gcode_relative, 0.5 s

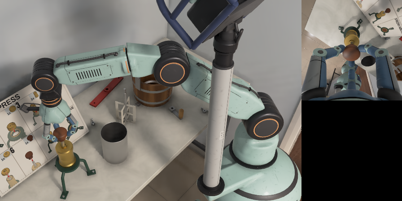R 229 602 273, 0 0 -100, 57 -82 0, 38, tips 0 -27 145, 23 13 145, -24 13 145. Base. Camera -568 685 1205, 62 -32 -72, -44 -90 2

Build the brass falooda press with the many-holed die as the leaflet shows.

G91 G1 X0.3 Y-0.1 Z2.5 A-0.1 B0.1 C-0.8 S55.4
M100 (thumb) 0.0 -36.8 12.0
M100 (index) 40.2 22.9 19.1
M100 (middle) -40.5 23.8 18.4
